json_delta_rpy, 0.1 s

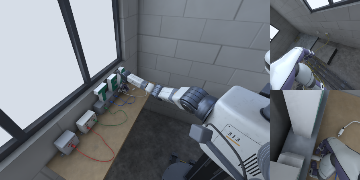R 86 -869 830, 59 -10 -80, -79 -27 -55, 13, tips 16 27 106, 17 65 108, 6 45 68, -10 41 60, -22 40 54. L 451 -13 1244, 0 0 -100, -100 0 0, 96, tips 15 12 123, 21 -106 124, 4 -106 125, -13 -107 122, -28 -104 102. Base. Camera 517 -78 1593, -47 -61 -64, -79 61 0

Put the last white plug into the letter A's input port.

{"right": {"position": {"x": -4.2, "y": 1.9, "z": 5.2}, "grip": 0.11, "middle": {"middle_x": 0.0, "middle_y": -0.9, "middle_z": 0.7}, "ring": {"ring_x": 0.0, "ring_y": 0.9, "ring_z": 0.8}}}
